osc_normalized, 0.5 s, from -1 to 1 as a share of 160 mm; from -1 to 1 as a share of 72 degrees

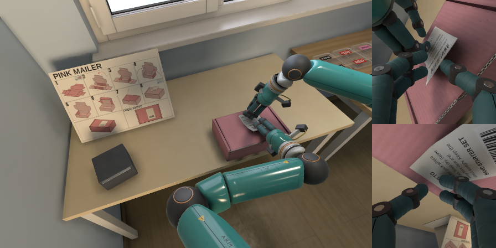R 668 37 99, 24 31 -92, -79 61 0, 14, tips 0 -16 145, 12 15 147, -12 15 146. L 567 40 117, 88 -7 -47, -44 -49 -75, 15, tips 0 17 146, 12 -16 147, -12 -15 146. Base. Camera 239 351 657, 62 -9 -78, -24 -97 -8

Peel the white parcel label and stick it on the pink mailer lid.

[0.000, 0.000, 0.000, 0.000, 0.000, 0.000, 0.69, 0.000, 0.000, 0.000, 0.000, 0.007, -0.004, 0.000, 0.000, 0.000, -0.029, -0.003, -0.003, -0.003, 0.072, -0.001, 0.75, 0.000, 0.000, 0.000, 0.000, 0.000, 0.000, 0.000, 0.000, 0.000, 0.000, 0.000, 0.000]
